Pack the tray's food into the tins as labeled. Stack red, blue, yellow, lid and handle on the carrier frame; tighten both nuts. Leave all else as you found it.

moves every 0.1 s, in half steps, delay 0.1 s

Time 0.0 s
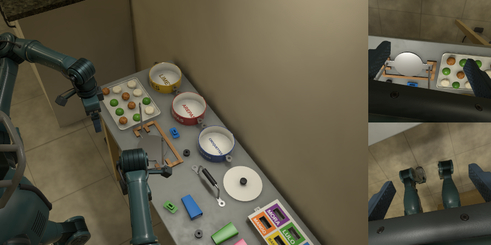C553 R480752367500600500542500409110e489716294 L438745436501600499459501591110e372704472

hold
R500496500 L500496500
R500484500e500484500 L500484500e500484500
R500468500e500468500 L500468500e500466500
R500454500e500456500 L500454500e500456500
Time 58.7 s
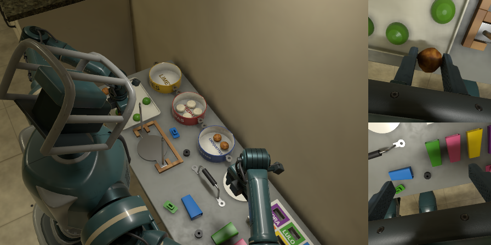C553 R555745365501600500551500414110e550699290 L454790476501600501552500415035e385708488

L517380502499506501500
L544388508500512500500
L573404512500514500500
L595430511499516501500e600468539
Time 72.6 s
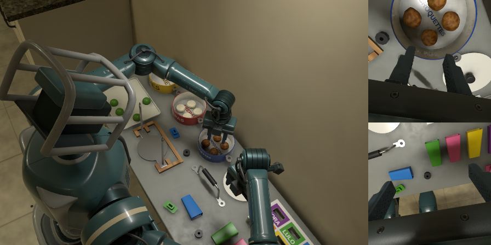C553 R555745365501600501551500414110e550699290 L545778439501600499596499472043e477708469

hold
L500500500
B499504499
B498510497
B498517494
B498522492
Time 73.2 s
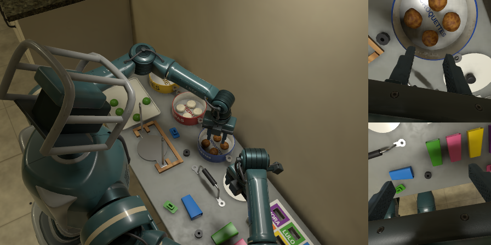C553 R554745366501600501551500414110e549699291 L545778439501600499596499471043e477708471

B497527491
B496531490
B496534489
B496535488
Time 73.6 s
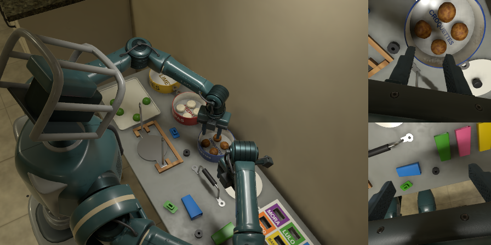C553 R547745372501600501548500412110e540699297 L540778445501600499595499469043e473708478

B496536487
R500500500 B496536488
B496533489
B496529490
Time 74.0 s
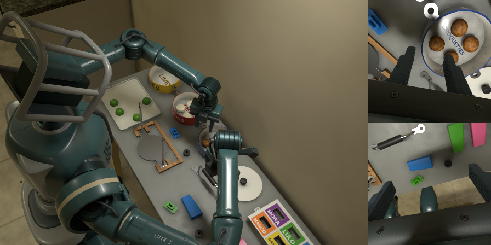C553 R538745380501600500545500411110e528699305 L533778454501600499594499465043e467708489

B497525491
B498520493
B499514495
B499507498
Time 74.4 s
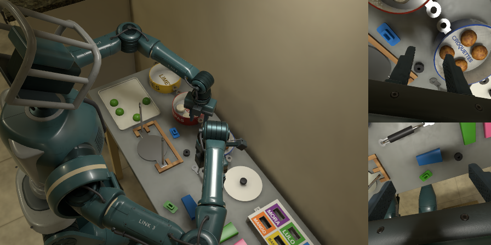C553 R531745386501600500543500410110e520699312 L529778460501600499593499463043e464708497

hold
hold
hold
hold
